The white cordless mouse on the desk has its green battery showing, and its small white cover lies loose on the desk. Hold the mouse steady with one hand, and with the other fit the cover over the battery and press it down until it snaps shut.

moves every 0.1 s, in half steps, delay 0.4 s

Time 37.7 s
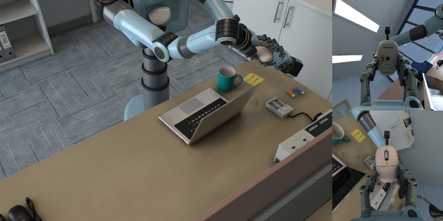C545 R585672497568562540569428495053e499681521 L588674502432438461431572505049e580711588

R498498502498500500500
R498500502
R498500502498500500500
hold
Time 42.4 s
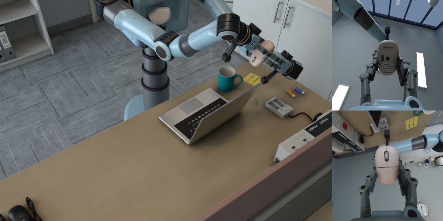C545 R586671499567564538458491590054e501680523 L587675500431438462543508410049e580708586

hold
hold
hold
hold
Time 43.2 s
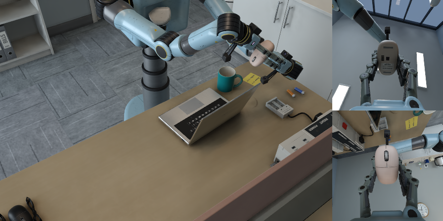C545 R586671500567564538458491590059e501680523 L587675500431438462542508410049e580708586

R492494496502500494500
R490492496
hold
hold
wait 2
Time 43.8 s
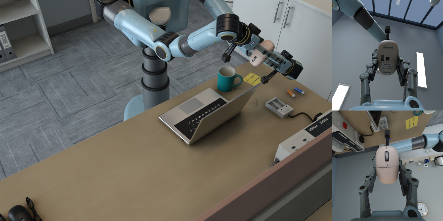C545 R585670499569562538458492590060e500682522 L587675500431438462542508410049e580708586

hold
R500500502
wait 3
R500498500500500500492
hold
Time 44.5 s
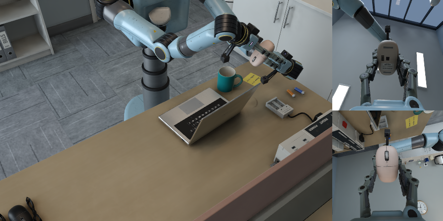C545 R585670499569562538457491590059e500682522 L587675500431438462542508410049e580708586

hold
hold
hold
hold
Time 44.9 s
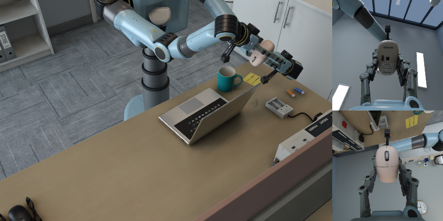C545 R585670499569562538457491590055e500681522 L587675500431438462542508410049e580708586

R496496500
R492492498
R490488496
R488486494
R492490496
hold
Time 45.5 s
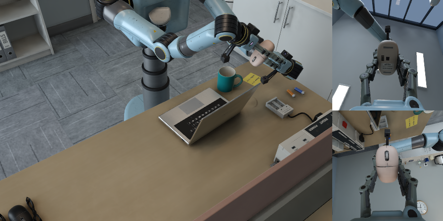C545 R584669499569562538458491590054e500681522 L587675500431438462542508410049e580708586

hold
R504504504502502502500
R506508508504502502500
R508510508504502502500
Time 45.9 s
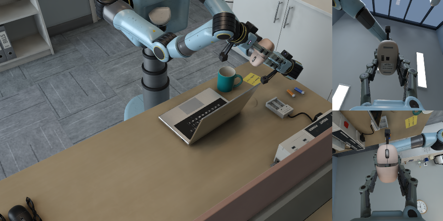C545 R583667498569562538457491590054e499680521 L587675500431438462542508410049e580708586

R506508506
R506506504
R504504504
hold
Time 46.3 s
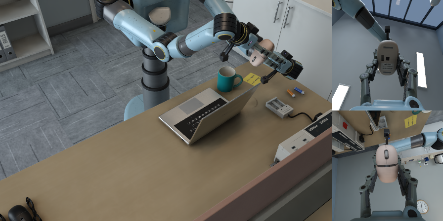C545 R584669499569562539459489590054e500681521 L587675500431438462542508410049e580708586

hold
hold
R502500504500500500504
R504502504
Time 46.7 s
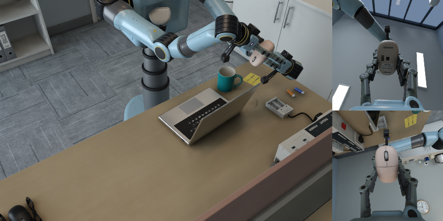C545 R585670499568562539459489590054e500681522 L587675500431438462542508410049e580708586

R508506506
R512508508
R514510510
R514512510
R514512510
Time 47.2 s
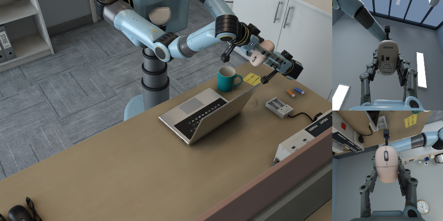C545 R586670499568562539459489590054e500681522 L588676500431438462542508410049e580708586

R514512510
hold
hold
R504506506
